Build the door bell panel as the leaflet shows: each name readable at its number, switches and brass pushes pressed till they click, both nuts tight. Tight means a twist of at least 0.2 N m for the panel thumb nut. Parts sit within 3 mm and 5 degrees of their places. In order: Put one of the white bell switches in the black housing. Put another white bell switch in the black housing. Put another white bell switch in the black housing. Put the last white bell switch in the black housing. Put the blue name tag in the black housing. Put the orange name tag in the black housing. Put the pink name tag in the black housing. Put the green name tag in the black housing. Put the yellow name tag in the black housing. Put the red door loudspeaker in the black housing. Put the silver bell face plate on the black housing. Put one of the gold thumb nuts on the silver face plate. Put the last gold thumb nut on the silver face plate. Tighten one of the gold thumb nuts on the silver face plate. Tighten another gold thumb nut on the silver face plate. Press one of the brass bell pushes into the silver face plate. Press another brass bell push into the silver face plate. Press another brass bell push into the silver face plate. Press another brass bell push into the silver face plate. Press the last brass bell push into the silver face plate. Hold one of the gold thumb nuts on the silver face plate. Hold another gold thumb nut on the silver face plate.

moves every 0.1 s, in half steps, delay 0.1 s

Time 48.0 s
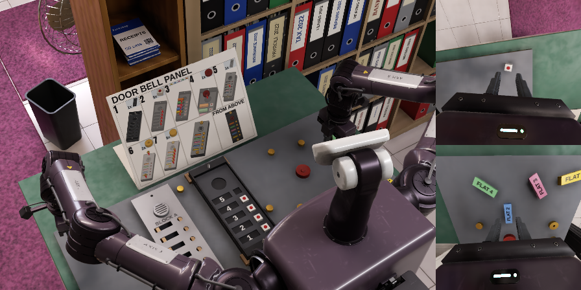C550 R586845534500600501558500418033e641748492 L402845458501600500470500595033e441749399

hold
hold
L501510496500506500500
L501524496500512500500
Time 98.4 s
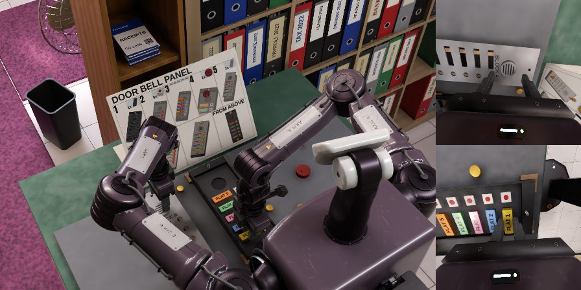C550 R522853462500600501551501414019e578752497 L460842483500600500449500586060e452744415

hold
R498498500500500500500
R498498499
R499500496
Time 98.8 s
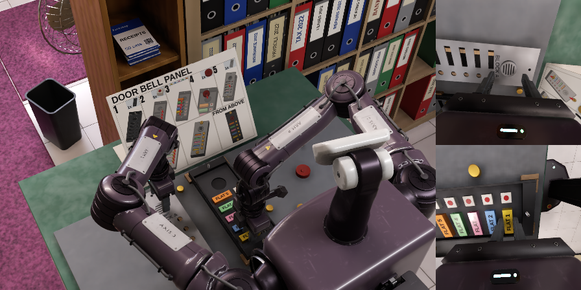C550 R522853462500600500551500414019e578752497 L461842483500600500449500586060e452744415

R500500494
R505500495
R506498499
R504498501
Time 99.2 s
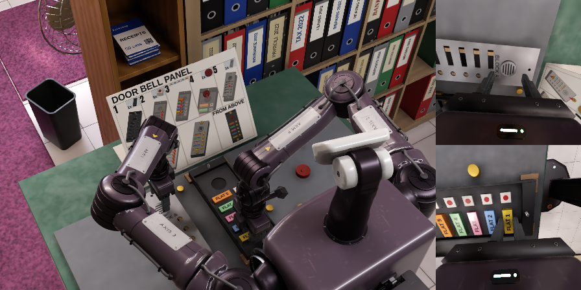C550 R522853462500600501551501414019e578752497 L460842483500600500449500586060e452744415

R502500501
R500504500
R500506498
R501504498
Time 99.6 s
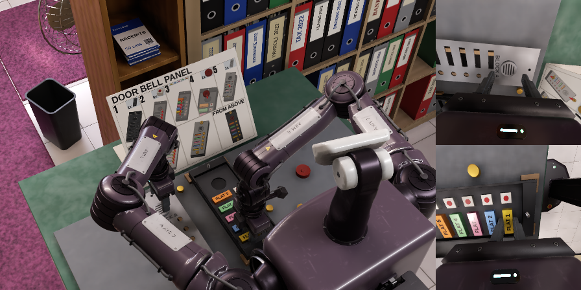C550 R522854462500600501551500414019e578753497 L460842483500600500449500586060e452744415

hold
hold
R501500498500500500510
R502498500500500500507
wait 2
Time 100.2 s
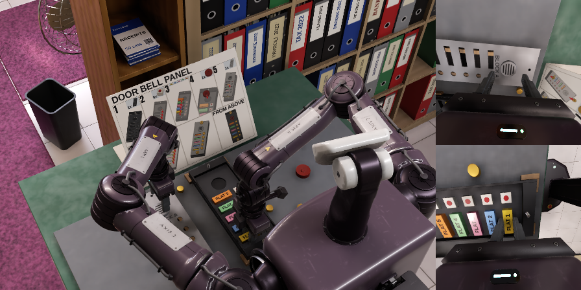C550 R522854462500600501551500414024e578753497 L460842483500600500449500586060e452745415

hold
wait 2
R501496498
R501486498
R502476500
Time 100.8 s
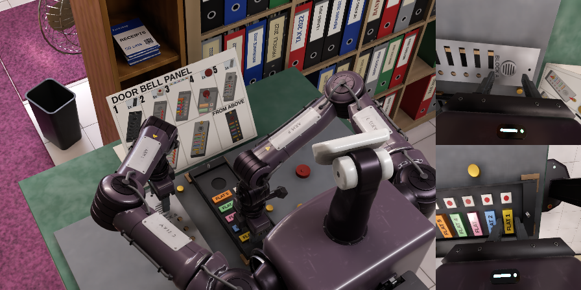C550 R522853462500600501551501414026e578752497 L460842483500600500449500586060e452744415

R508470506
R517468516500500500532
R529474534
R540482552e557478513
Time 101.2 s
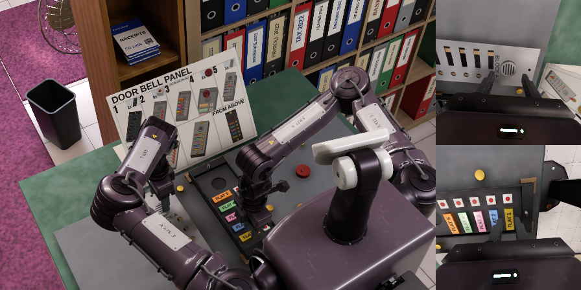C550 R524847465500600501551501414026e584748499 L460842483500600500449500586060e452744415

R553490571
R562496581
R570500590
R573500593e587492501
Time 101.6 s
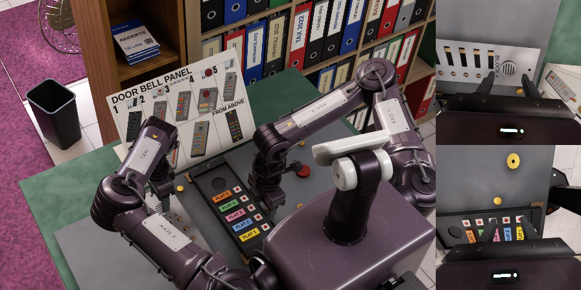C550 R538845484500600500551500414058e603746501 L460842483500600500449500586060e452745414

R571498595e579488495
R569498594
R568498590
R564498583
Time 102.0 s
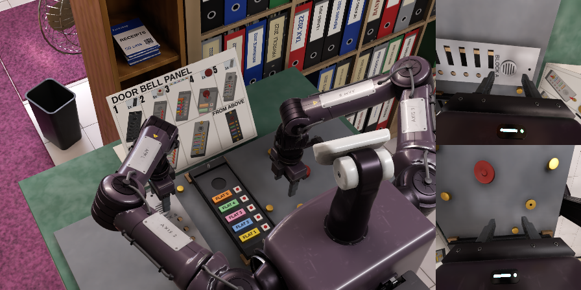C550 R552845503500600500551500414058e621744499 L461842483500600500449500586060e452745415

R553498573
R544498559
R530498538
R517498520
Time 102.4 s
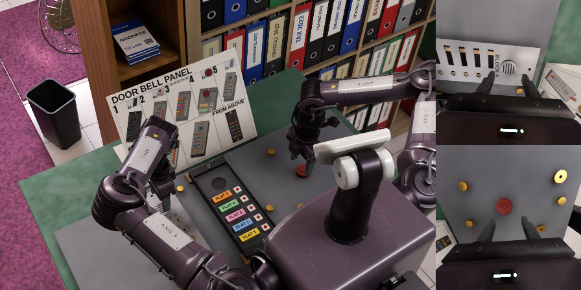C550 R563845519500600500551500414058e628745497 L461842484500600500449500586060e452745415

R506498509
hold
hold
hold
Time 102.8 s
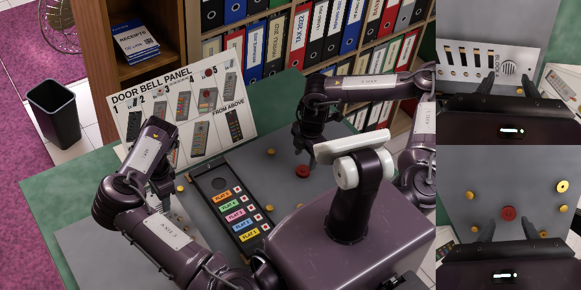C550 R565845521500600500551501414058e628745497 L461842483500600500449500586060e452745415

hold
hold
R499498494
hold
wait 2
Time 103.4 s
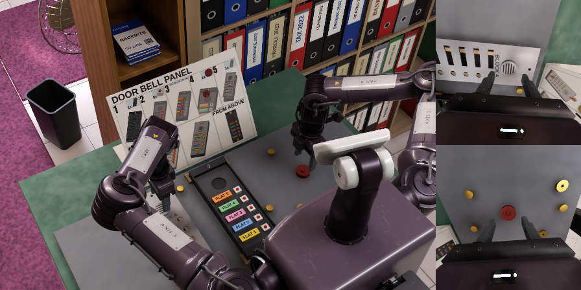C550 R565845521500600501551501414058e628745497 L461842483500600500449500586060e452745415

R499510496e483498504
R499524496
R500530498
R501534498
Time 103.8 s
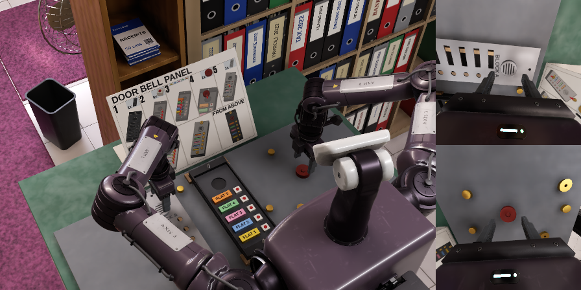C550 R564850520500600501551500414058e627746498 L461842483500600500449500586060e452745414

R501534498
R500532498500500500460
R499520496500500500460
R499508496500500500460
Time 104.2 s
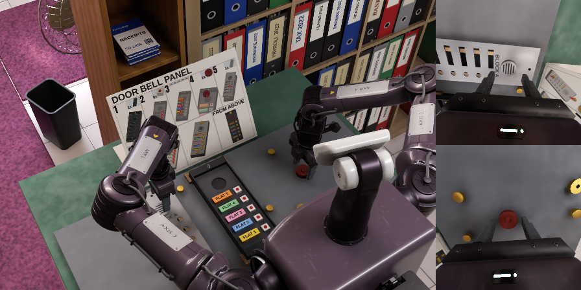C550 R564857520500600500551500414058e625749499 L461842484500600500449500586060e452745414

R500502498
R500500498500500500460
R501498498500500500490
R501498498500500500490
R500498498500500500490
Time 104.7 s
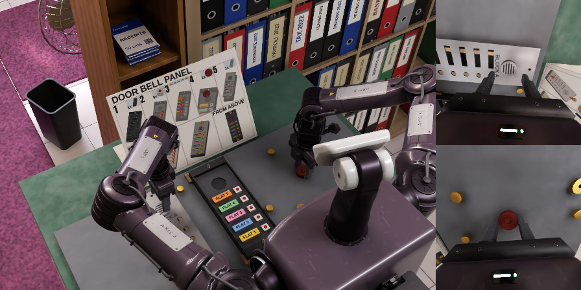C550 R564857520500600500551500414042e625749499 L461842483500600500449500586060e452745414

hold
hold
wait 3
R501480496 L501510496
R499462496 L501524496
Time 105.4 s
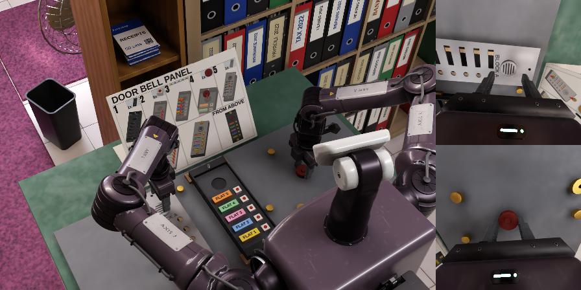C550 R564856520500600500551500414042e625749499 L461843483500600500449500586060e452745415

R491450496 L499530496
R480448493 L500532498
R460458487 L500534498
R442474484e443484512 L499534496502502500460
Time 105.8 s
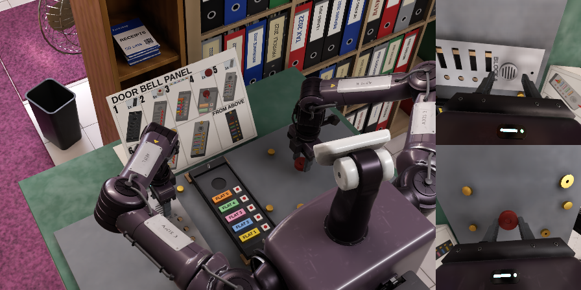C550 R560846519500600500551500414042e624745499 L461851484500600500449500586060e453750416

R423486482 L499522496502502500460
R410494479 L499510496500500500460
R403498475
R399498474 L501500496500500500460
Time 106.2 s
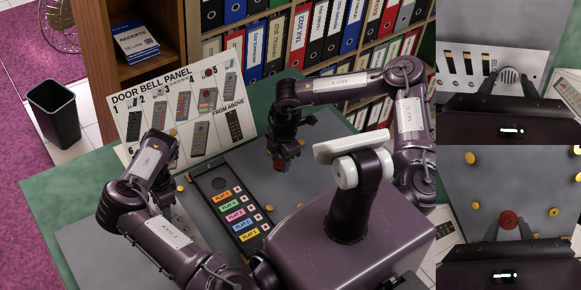C550 R537844515500600500551500414042e607744501 L461854484500600500450500587046e453751417

R397498474 L501498496500500500490
R397500474e396504487 L501498496500500500490
R401500475 L501498498500500500490
R407500476
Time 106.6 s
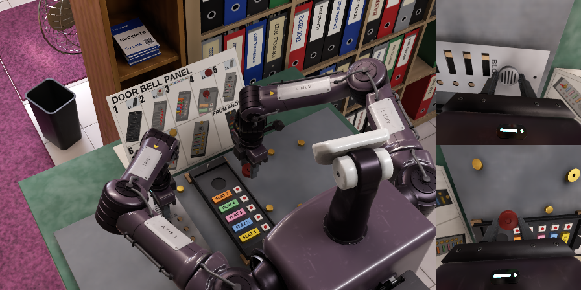C550 R517844511500600500551500414042e585746499 L461854484500600500450500586046e453751416

R421508481
R436514485
R458516490
R478514493
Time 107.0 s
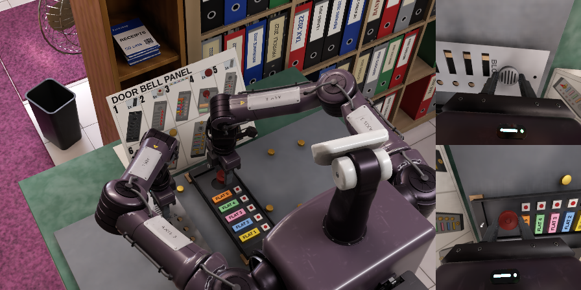C550 R502847507500600500551500414042e570750494 L460854483500600500450500587046e453751416

R493510496
hold
hold
hold
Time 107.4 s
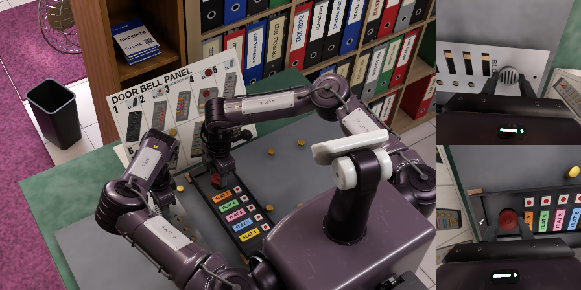C550 R501849507500600500551500414042e569751493 L460854483500600500450500587046e453751416

hold
hold
R504498499
R506498500
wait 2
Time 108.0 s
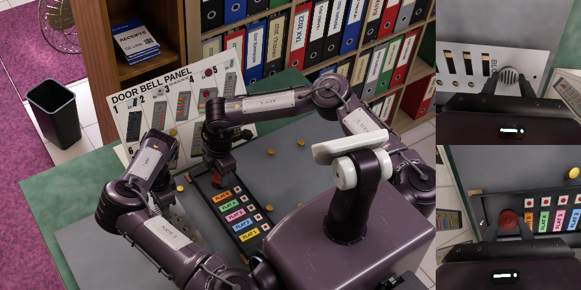C550 R501849507500600500551500414042e569751493 L460854484500600500450500587046e453751416

hold
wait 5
R499508496
R497516497
R500518498
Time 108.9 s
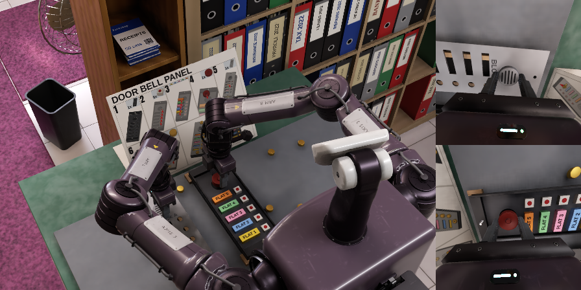C550 R501851507500600500551500414042e568752493 L461854484500600500450500587046e453751416

R502514500
R504508499
R504500501
R502498500
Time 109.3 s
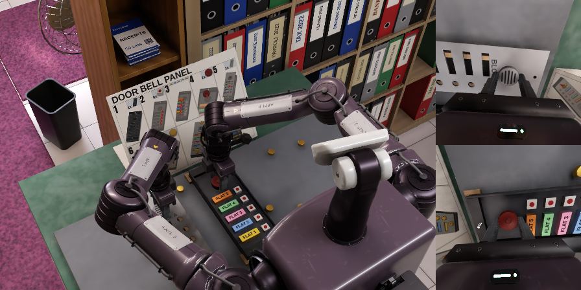C550 R501853507500600500551500414042e568753493 L460854484500600500450500587046e453751416

R498498499
R499498494
R502498493
R505500495
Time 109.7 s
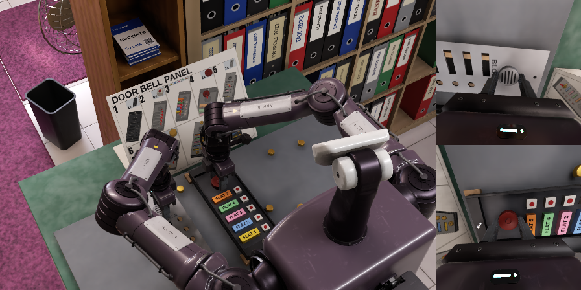C550 R501853507500600500551500414042e568753492 L461854484500600500450500587046e453751416

R508500498
R506498500500500500500
R502498501
R502502500
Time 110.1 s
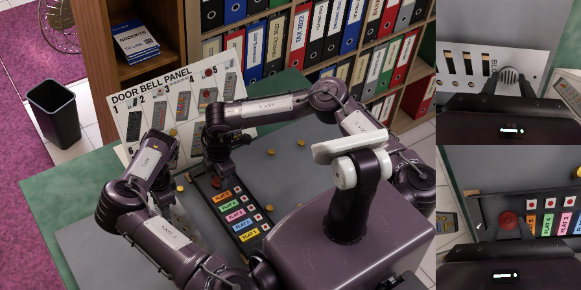C550 R501853507500600500551500414042e568753493 L460854484500600500450500587046e453751416

R501506498
R501504498
hold
hold
R503500497500500500510
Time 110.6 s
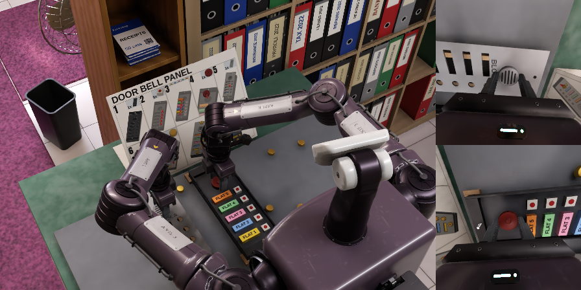C550 R501854507500600500551500414042e568754493 L461854484500600500450500587046e453751416

R503498497500500500508
hold
hold
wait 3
R501494498 L501496496
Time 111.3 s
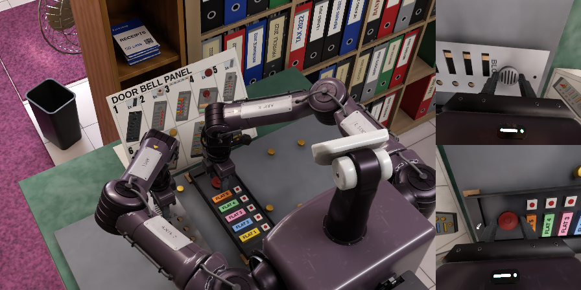C550 R501854507500600500551500414050e568754493 L460854484500600500450500587046e453751416

R501486498 L503484495
R503476497 L504470499
R513468495 L511460503
R523466492500500500490 L525458508
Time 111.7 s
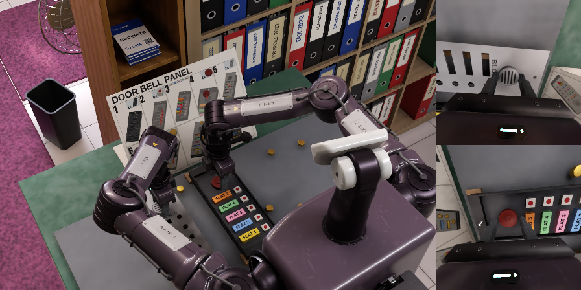C550 R501849507500600500551500414050e570751493 L461849484500600500450500586046e452749416

R540474488e533478515 L545466522
R559482481 L562476534
R576492475 L581488544
R588498472 L596494552
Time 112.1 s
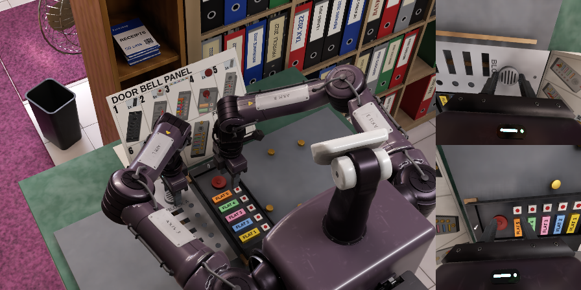C550 R513845503500600501551501414040e582747498 L474844491500600500450500586046e460748423

R597500469 L598496554e582512562
R601498466 L598496552e589512558
R600498464 L583496545e584514549
R598498463e583496502 L568496534e578516538
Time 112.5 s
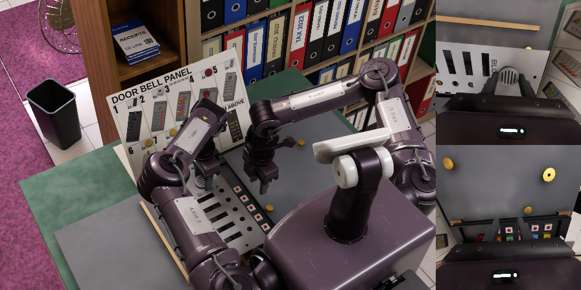C550 R535845496499600500551501414040e602746501 L495844504500600500450500586046e477750435

R592498465e580496497 L545496522e558514527
R587498468e576500491 L525496510e541510516
R573500471e570504491 L509498502e525508508
R560500475e553504489 Le511504503
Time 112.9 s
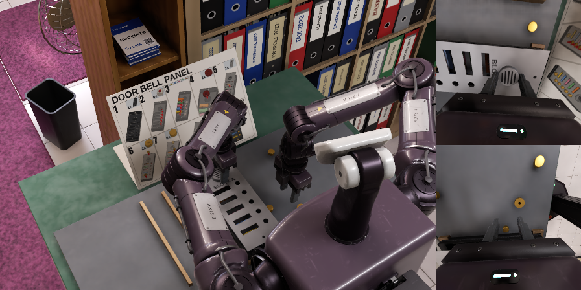C550 R554845489499600500551501414040e621746500 L502844508500600500450500586046e485752438

R541500483
R524498490
R511498493
hold
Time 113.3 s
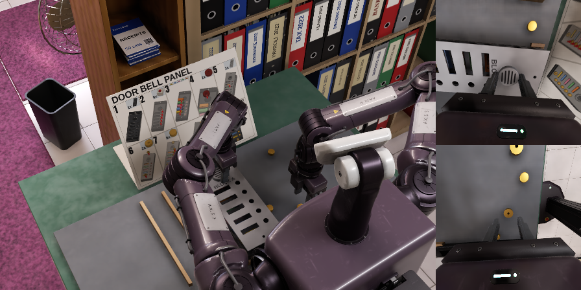C550 R561845487500600500551500414040e627746498 L502844508500600500450500586046e485752438

hold
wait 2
L500496492
R497498497 L498496490
L498496490
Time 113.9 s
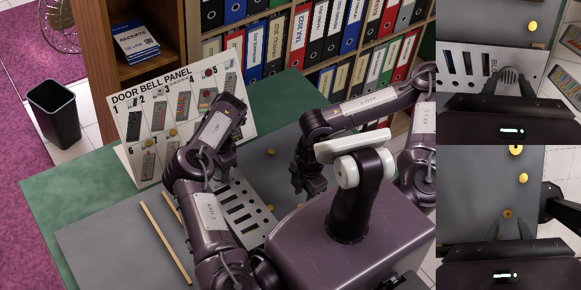C550 R560845487500600500551500414040e626746498 L502844507500600500450500587046e485751438

hold
hold
hold
hold
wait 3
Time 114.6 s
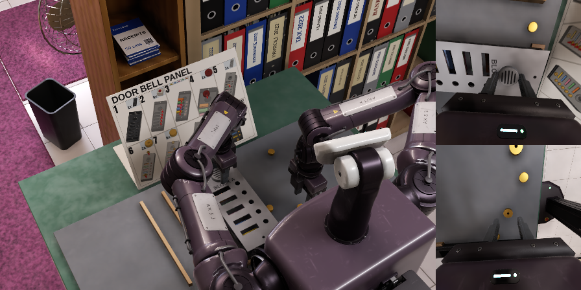C550 R560845487500600500551500414040e626746498 L501844507500600500450500587046e484751438

hold
R501512498 L499502496
R501528498 L501508496
R501536498 L501512496
R500538498 L501510496
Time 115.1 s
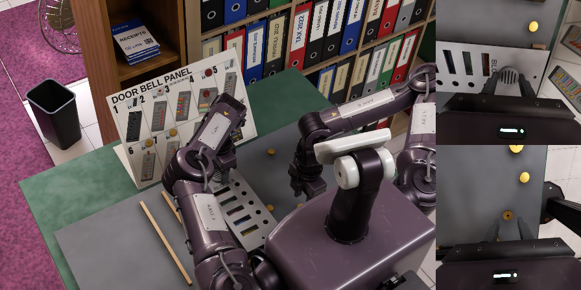C550 R560851487500600500551500414040e625749499 L501846507500600500450500586046e485753438

R500536498 L501504498
R500532498500500500460
R501522498 L497498495
R500510498 L494498493
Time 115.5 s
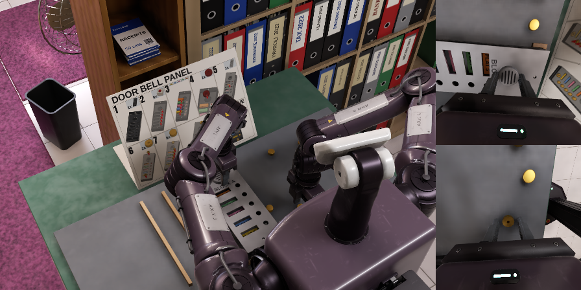C550 R561858487500600500551500414040e623752499 L502848508500600500450500587046e486754438

R499502496 L496498491
L500496490
L502496491
L505496495
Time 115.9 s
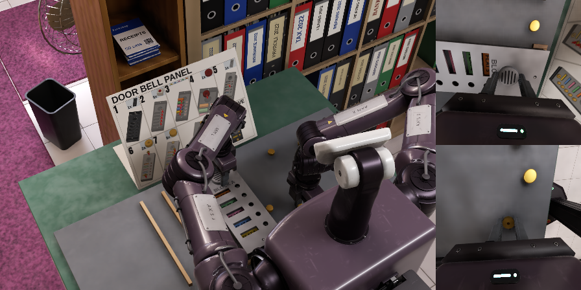C550 R561858487500600500551500414025e623752499 L501848507500600500450500586046e485754438

L503498497
L500498498
L497500495
R500498498 L498504492
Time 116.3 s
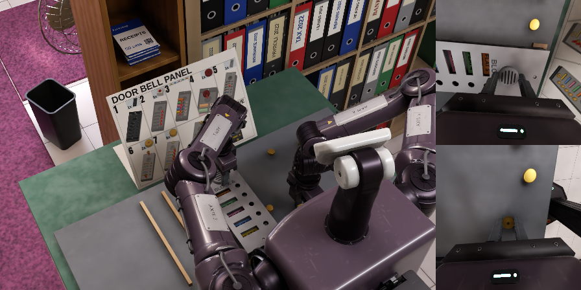C550 R561858487500600500551500414024e623752499 L501848508500600500450500586046e486754438

hold
hold
hold
L499500494
L499506494
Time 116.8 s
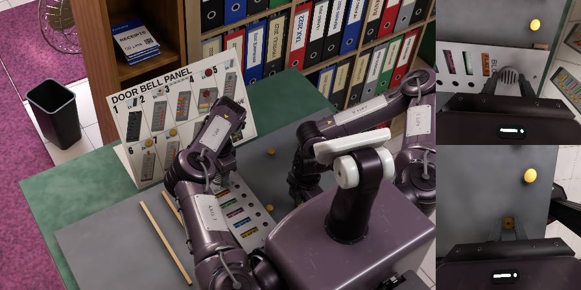C550 R560858487500600500551500414024e623752499 L501849508500600500450500586046e486755438

L499508494
L499508494500498500511
hold
L499498494
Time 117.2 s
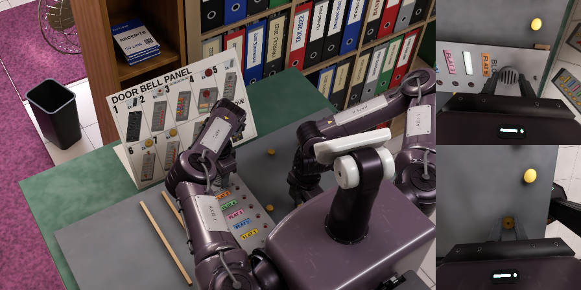C550 R561858487500600500551500414024e623752499 L501851508500600500450500586046e486756438

hold
hold
hold
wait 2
R500494498 L500496494
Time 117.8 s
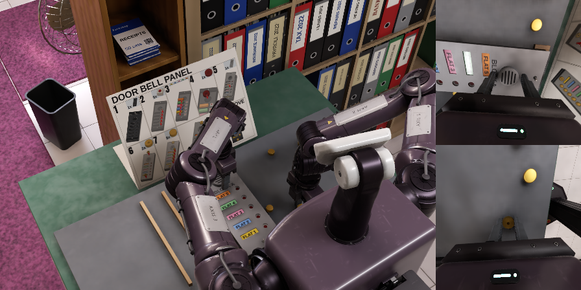C550 R561858487500600500551500414024e623752499 L501851508500600500449500586057e486756438

R500478498 L499486496
R499460496e501480498 L499476494
R493448489e498470499 L499468486
R486444479 L495466472500498500484
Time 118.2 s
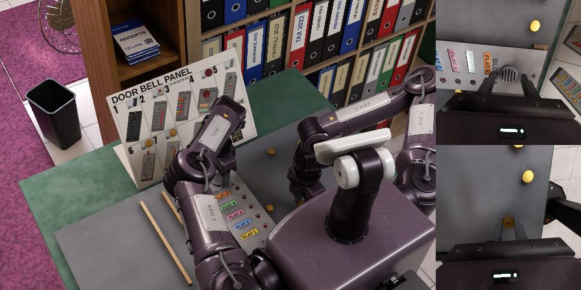C550 R560851487500600500551500414024e624748499 L501846507500600500449500586057e484753437

R470454464 L490472453500492500500
R457470451 L488482435500490500500
R441486438 L483492418500488498500e428480458
R433496428 L480496404500484498500e428470450
